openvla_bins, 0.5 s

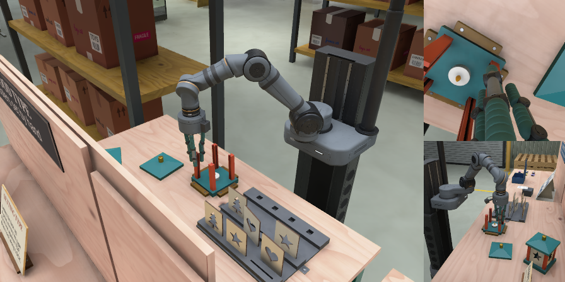R -60 72 1380, 6 86 51, -92 25 -31, 30. Base. Camera 914, -3 -84 -54

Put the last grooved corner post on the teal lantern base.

128 96 107 136 126 131 59 128 128 128
